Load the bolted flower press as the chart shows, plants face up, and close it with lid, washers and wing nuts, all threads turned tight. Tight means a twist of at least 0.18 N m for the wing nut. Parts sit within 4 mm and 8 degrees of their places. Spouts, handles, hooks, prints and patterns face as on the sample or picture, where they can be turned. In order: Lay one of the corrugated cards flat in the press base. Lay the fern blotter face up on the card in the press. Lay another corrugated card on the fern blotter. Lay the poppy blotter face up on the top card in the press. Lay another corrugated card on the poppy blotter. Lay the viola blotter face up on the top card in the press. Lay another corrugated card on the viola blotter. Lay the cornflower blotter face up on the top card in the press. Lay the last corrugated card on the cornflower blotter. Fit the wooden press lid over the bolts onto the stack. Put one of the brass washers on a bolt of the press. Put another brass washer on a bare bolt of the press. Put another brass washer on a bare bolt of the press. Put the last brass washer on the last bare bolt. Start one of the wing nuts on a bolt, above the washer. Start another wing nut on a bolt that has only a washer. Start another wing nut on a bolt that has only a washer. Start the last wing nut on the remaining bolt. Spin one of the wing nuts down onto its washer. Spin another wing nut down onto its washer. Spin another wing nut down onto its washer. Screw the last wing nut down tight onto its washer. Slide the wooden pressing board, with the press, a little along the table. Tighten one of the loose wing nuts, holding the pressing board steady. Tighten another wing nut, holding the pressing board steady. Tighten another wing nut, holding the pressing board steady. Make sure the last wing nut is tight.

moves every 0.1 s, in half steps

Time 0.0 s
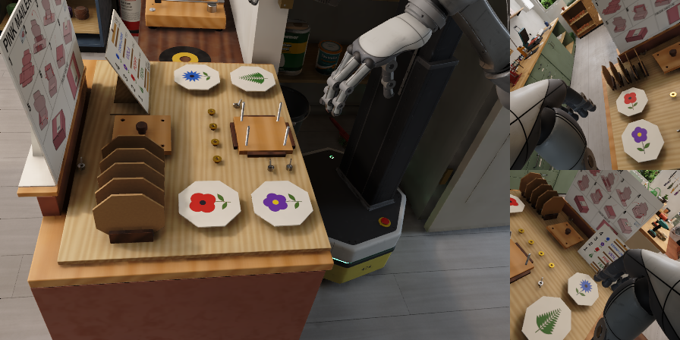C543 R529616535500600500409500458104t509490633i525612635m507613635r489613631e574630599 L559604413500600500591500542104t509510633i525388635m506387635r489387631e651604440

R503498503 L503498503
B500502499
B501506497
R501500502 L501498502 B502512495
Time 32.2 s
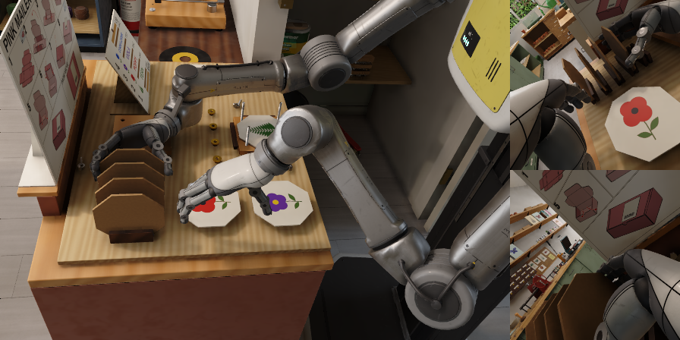C543 R460660414511510401401500488104t508480628i525620630m507619632r489619628e561633488 L507659391500600500599500513104t507526626i525373626m507372625r489371622e596649349

Rt499506502r500498500
Rt500508502i499495502m500497501r500498500
Rt500509502i500494502
R503486500t499507502m500497502r500499500
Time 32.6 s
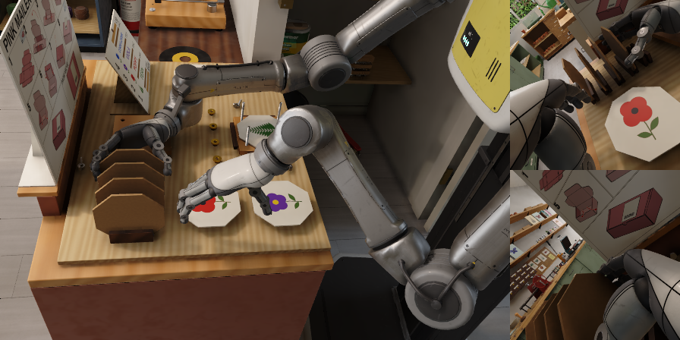C543 R460660414511510401401500489104t508483629i525620631m507618632r489619629e561633488 L507659391500600500599500513104t507526626i525373626m507372625r489371622e596649349

R503464500500498500500t499505501i500493503
R509440508504498502500t499505501
R523426518513500503500t499505501e518508566 L503498500
R545440533527500504500t499505501m500497500e531510591
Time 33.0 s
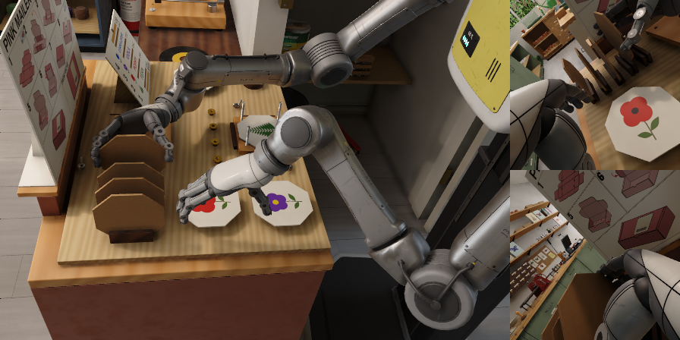C543 R461649416512515402401500488104t508483629i525621631m507618633r489619628e564635497 L507659391500600500599500513104t507526626i525373626m507372625r489371622e596649349

R574468548541500505500t499505501e548512595
R590490558551500505500t499505501e559516584
R594498560555498506500t498505501e557514569
R593502558555498506500t498505501e550508560
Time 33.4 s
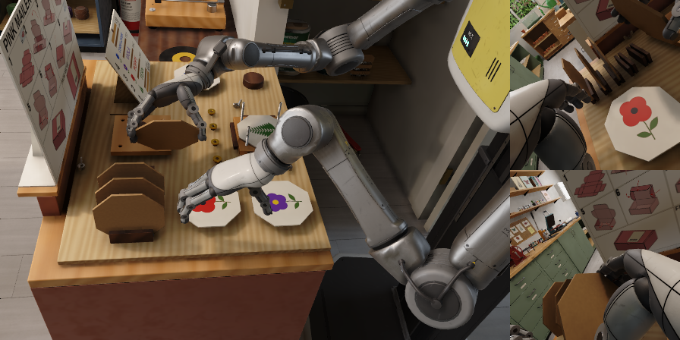C543 R478647428510550414401499488104t508483629i525621631m507618632r489619628e576638516 L507659392500600500599500513104t507526626i525373626m507372625r489371622e596649349

R591504560556498505500t498505501
R591504560556498505500t498505501
R591504560556498505500t498505501
R590506558556498505500t498505501
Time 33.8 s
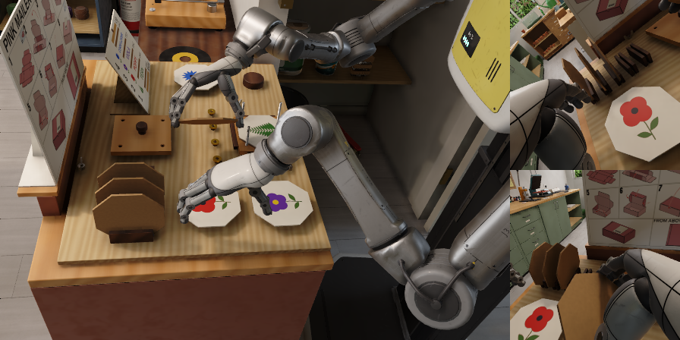C543 R497648443505581441401498488104t508483629i525621631m507618632r489619628e586638528 L507659392500600500599500513104t507526626i525373626m507372625r489371622e596649349

R590508558559498505500t498505501
R590508558558498504500t498505501
R590508558558498504500t498505501
R587516555557498502500t498505501
